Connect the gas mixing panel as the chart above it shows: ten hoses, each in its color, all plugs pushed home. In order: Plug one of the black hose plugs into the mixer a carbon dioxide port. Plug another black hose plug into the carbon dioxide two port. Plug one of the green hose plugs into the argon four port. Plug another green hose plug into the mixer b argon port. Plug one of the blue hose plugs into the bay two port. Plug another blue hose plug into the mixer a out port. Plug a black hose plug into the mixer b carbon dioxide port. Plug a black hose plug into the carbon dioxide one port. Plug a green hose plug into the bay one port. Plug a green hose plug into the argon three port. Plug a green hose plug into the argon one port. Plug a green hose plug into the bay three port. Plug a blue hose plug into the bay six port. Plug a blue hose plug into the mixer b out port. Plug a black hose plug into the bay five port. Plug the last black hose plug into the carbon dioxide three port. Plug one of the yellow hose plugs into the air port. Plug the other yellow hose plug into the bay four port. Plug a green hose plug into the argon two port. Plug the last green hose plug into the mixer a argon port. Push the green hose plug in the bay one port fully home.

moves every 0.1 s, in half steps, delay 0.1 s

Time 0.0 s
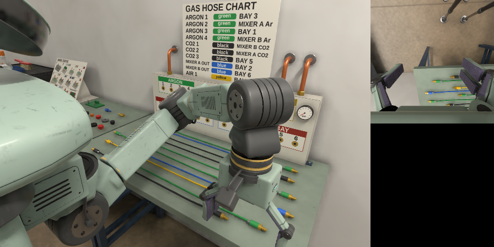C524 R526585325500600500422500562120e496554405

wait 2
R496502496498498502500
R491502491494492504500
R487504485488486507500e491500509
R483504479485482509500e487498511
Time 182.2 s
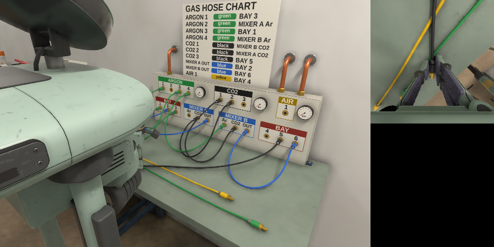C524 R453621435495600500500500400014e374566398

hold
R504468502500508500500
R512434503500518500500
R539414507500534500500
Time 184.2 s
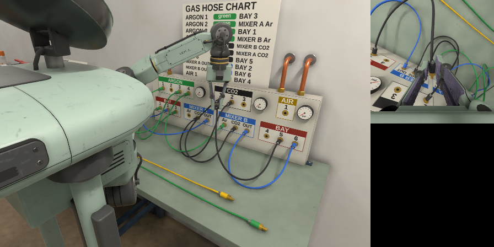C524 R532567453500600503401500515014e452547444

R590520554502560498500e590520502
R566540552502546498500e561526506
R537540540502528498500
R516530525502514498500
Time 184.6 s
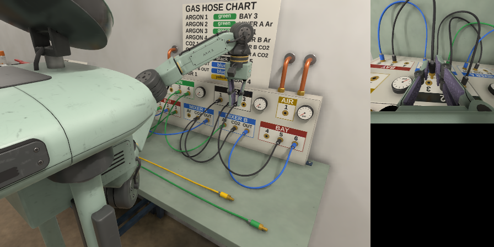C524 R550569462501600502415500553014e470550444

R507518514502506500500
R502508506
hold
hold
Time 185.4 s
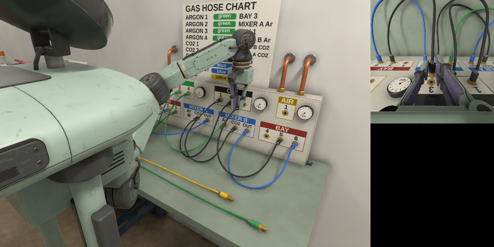C524 R552574465502600503419500559014e472552445

R502500500
R504500504
R508498505
R509498507
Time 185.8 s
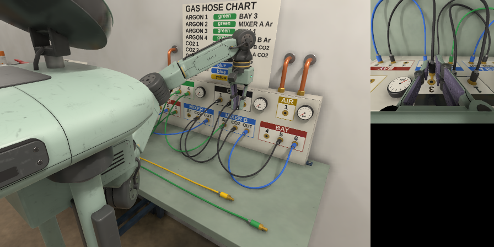C524 R552574466502600503419500559014e472552445

R509498507
R509500509
R509500509502500498500
R507500510
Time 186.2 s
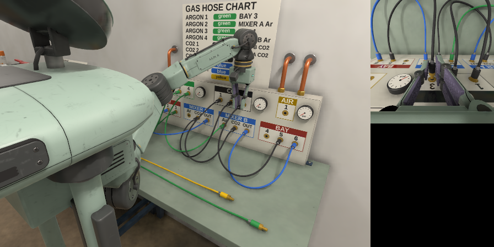C524 R554573467502600503419500559014e475552444

R507500510502500498500
R509500511
R511500511
R511500511504500498500
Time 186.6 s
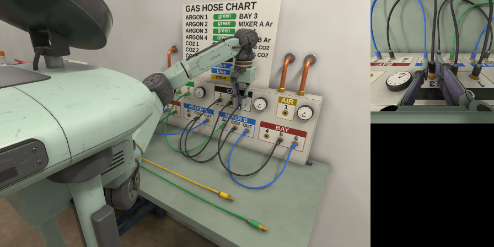C524 R555573469502600504419500559014e476552444

R511502513
R513502517
R513502517504500496500
hold
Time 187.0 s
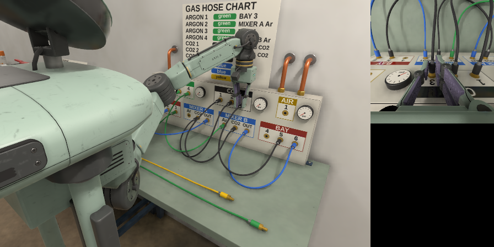C524 R556573470502600504419499559014e478553443

hold
hold
R504500506502500498500
R502500502500500500511
hold
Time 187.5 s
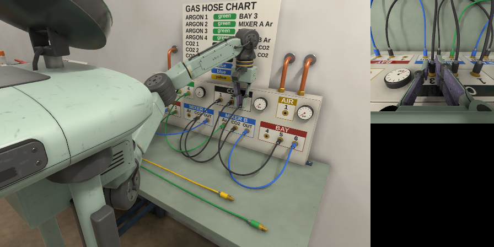C524 R556573470502600504419499559014e478553443

hold
hold
R498496496500502498500
R491474483500506498500
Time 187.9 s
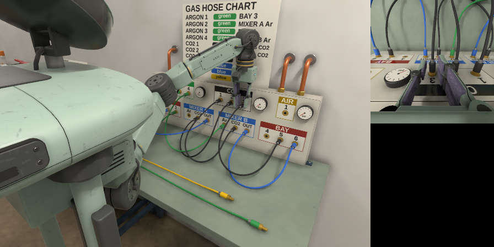C524 R556573471502600504419499559026e478552443

R482456463502514498500e478472493
R473468428504534498500
R465500402504554496500
R465532392504566496500
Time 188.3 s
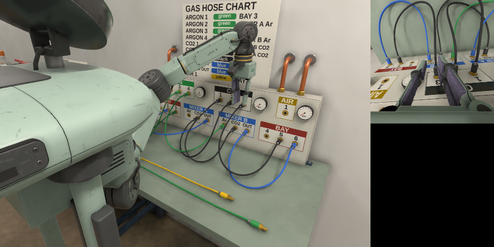C524 R552568460505600505430499571026e473549443

R465544392504568494504e437534524
R467550392502568494500e437518514
R467552392500568494500e447522512
R467552390498568494500e463536514
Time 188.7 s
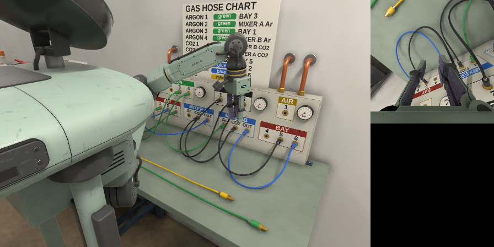C524 R545576438512599505470498595030e459555447

R467554392498568494500e465528510
R467554390498568494500e471528510
R467552390496568494500e487538513
R469552390494568494500
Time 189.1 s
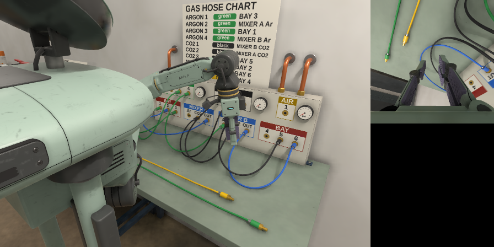C524 R539587416517598499517498599030e451560449

R469550396494566494500
R474542414496554494500
R480532435496540496500
R490518463496524498500
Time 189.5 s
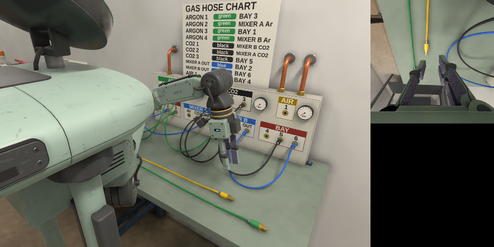C524 R533596397519598489555499584030e453571453

R495510478496514500500
hold
hold
R500500500500500500500
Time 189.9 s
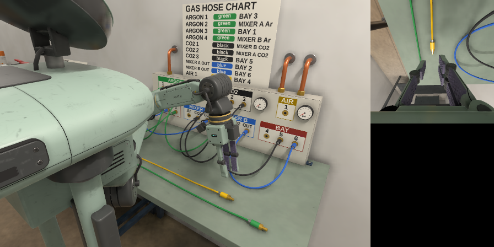C524 R532598393518597486562500578030e455574453

hold
R498504500
R496526502500498500500e486512503
R492550507e478524503
R489570511500496500500e472538504
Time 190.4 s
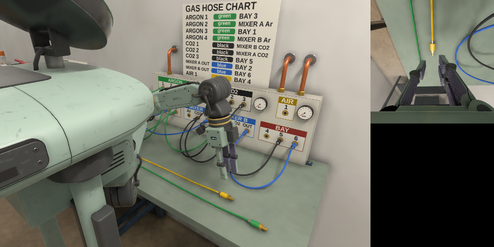C524 R531600393518597486562500579030e455575453

R489578511500496500500e472546504
R490574507
R494566504500498500500
R496546502
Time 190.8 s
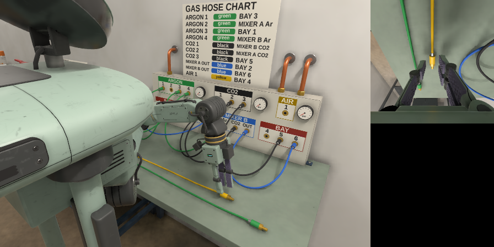C524 R529615395518597486560500580030e449584454

R498528502
R500510500
hold
R500502500502500500470
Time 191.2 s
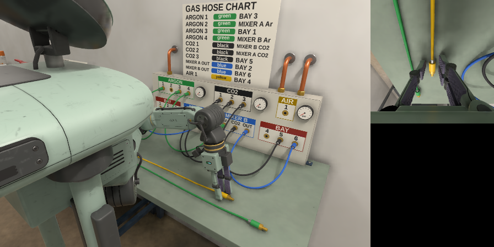C524 R529622395518597486559500580030e448588454

hold
R500502498500500500500
hold
hold
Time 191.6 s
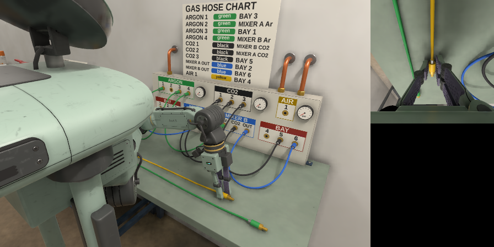C524 R529622395518597487559499580015e448588454

hold
hold
hold
hold
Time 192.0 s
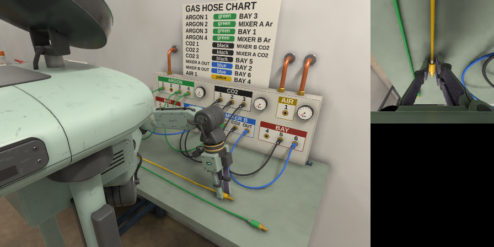C524 R529622395518597487559499580015e448588455

hold
R504466504498492500500
R513430509498482500500e510450497
R534406524498466502500e522424495
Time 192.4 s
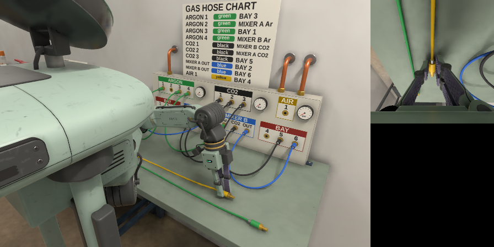C524 R529618396519597487556500583015e448587454

R555406540496450504500e531418490
R572414551492438505500e535424488
R580424557492434503500e537428484
R582432559492432501500e539434481
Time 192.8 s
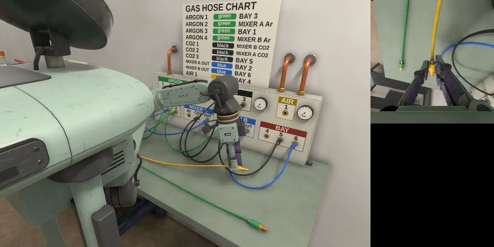C524 R541599404520598490523505597015e454571453

R584434563492430499500e539440479
R584436561492432499500e543442477
R586436562492430499500e548444473
R586436564494430496500e563468478
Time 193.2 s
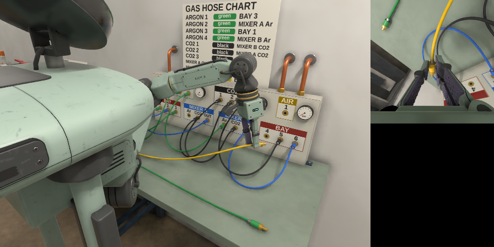C524 R558585416522597494475511596015e463558448

R587442568496430494500e569480477
R589454574496434494500e568480473
R585468579498438496500e566474468
R569486570500452496500e554484474
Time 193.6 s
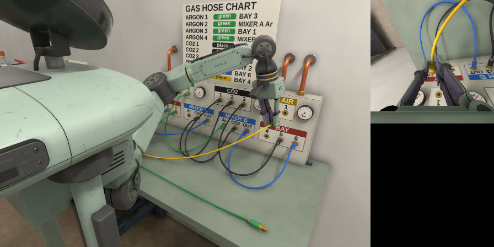C524 R576574431525597501434517574015e477552443

R550500557502468496500e539498485
R531508538502482498500e524502492
R515506521
R507504510
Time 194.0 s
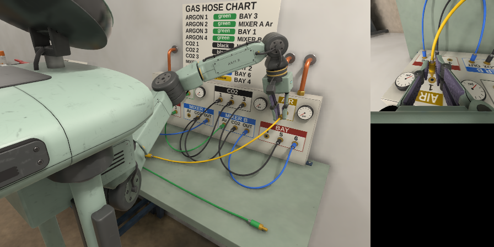C524 R585574440526596506421518559015e486550439

hold
R500502500500500500500
hold
hold
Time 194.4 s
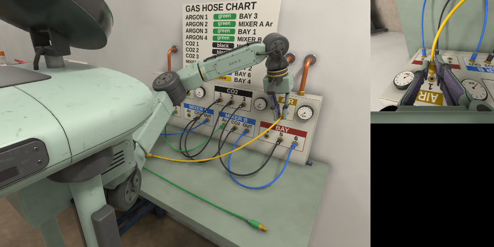C524 R586574441526596506421517558015e486550439

hold
hold
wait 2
R502500504500498500500
R505498508
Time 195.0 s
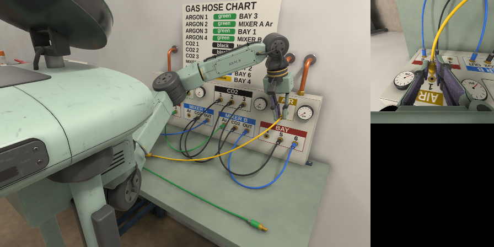C524 R586574441526596506421517558015e486550439

R507498512
R509498509
R509500509
R509500509502498498500
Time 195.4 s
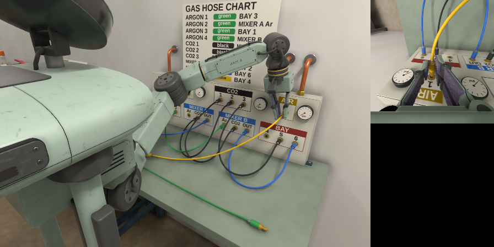C524 R587574443526596507420517558015e488550438

R507500512
R507502512
R509502513502500498500
R509502515504500498500
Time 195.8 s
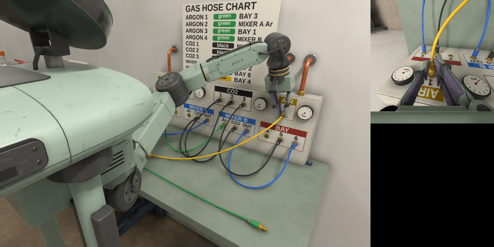C524 R588574444526596507420518557015e489551438

R509502513
R511502517504498498500
R513502517
R511502517504498496500
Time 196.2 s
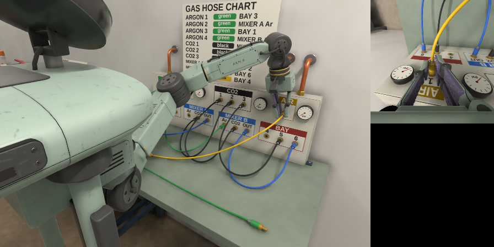C524 R589574445526596507420517558015e490551438

hold
hold
R504500506502498498500
R500500502500500500511
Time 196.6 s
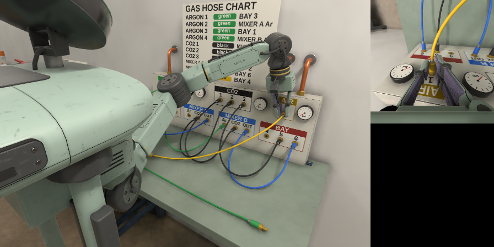C524 R589574446526596508420517558015e491551437

hold
hold
hold
R496496498500498500500
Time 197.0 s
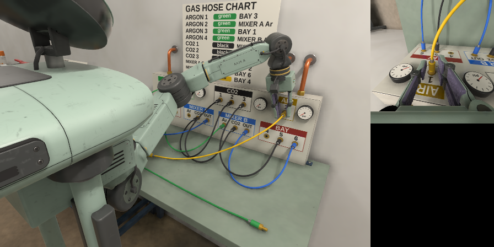C524 R589574446526596508420517558026e491551438

R479474491500496500500
R455454485500490500500
R419460489502474502500e437484516
R388488499504458504500
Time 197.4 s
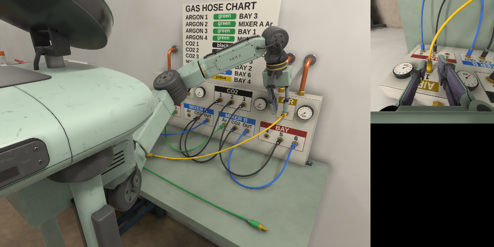C524 R583568444526596509417517553026e487549438

R372514508504448504500
R370526511502444504504
R372534510502444506500e392492511
R373536512503444508500e396490501
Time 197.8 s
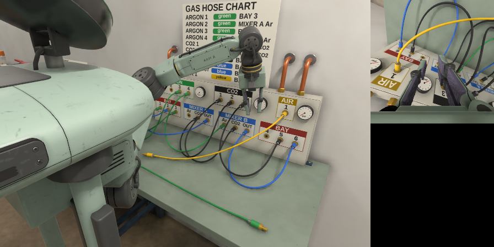C524 R558570446519596520403515521029e467547443

R371536513501444508500e397490495
R373536512500444506500e401494491
R373536512500444506500e405496486
R372536510499444508500e409498482
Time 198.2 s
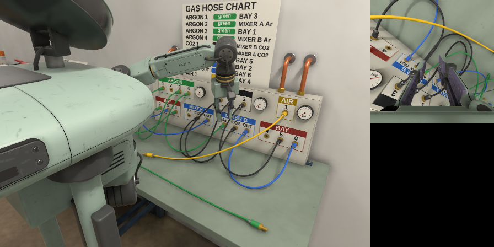C524 R532578448506596528402511483030e445546442

R372536510499444508500e410502478
R375536512499444508500e412502472
R375536512499444508500e412504466
R372536510497442508500e413506462
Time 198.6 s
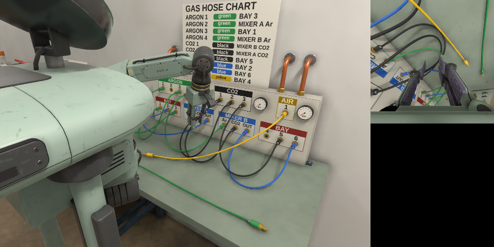C524 R510584450493596527413508451030e426546438

R370538511497442508500e413512460
R372536510496444506500e418528465
R374536510496444506500
R380534510496446506500
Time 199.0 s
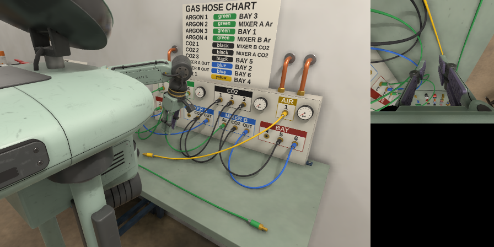C524 R481592453479596519442503418030e408549430

R400528509496456506500
R424522505498466504500
R456512503498480504500
R476506502498488502500
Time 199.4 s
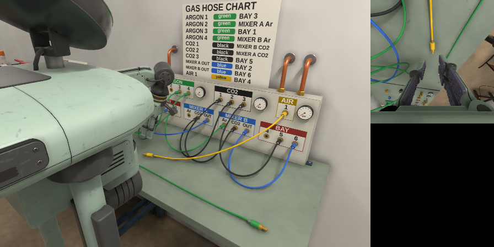C524 R464597454472595511466501406030e395553422

R492502501
R496502500
hold
hold
R508526499
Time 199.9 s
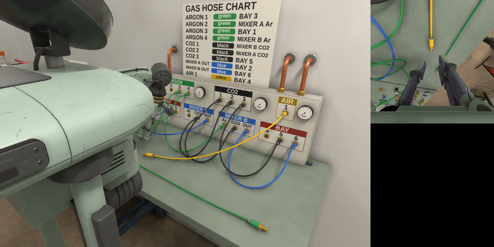C524 R460598454471595508471500404030e394554420

R514552499e506500506
R518574499e507502510
R516576499502500500500e509496507
R514572499e507506512
